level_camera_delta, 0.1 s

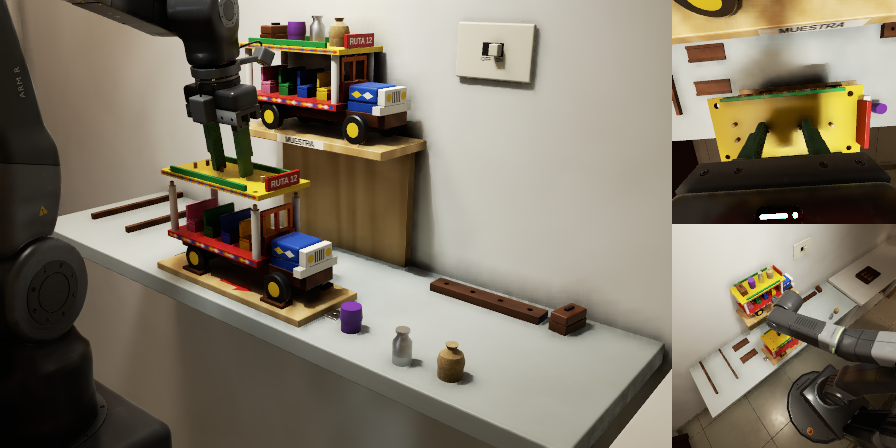R -154 241 1003, 10 99 12, 76 1 -65, 50. Base. Camera 1222, 0 32 95, 100 -1 0

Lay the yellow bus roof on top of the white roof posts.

R500504500500501500490 B500500500
